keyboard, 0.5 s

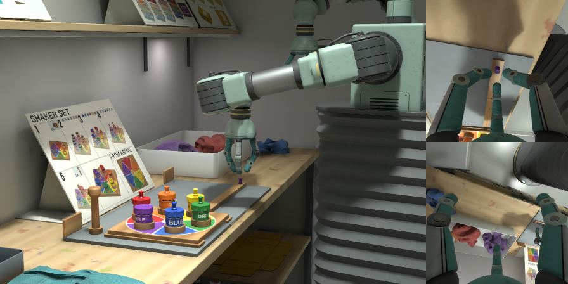R 303 142 2094, 0 100 0, -50 0 -87, 142, tips 0 -82 147, 71 41 147, -71 41 147. L 81 380 1816, 0 100 0, 94 0 35, 24, tips 0 20 147, 17 -10 147, -17 -10 146. Base. Camera 447, 0 16 99, 100 0 0

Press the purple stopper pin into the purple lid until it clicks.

L> f24
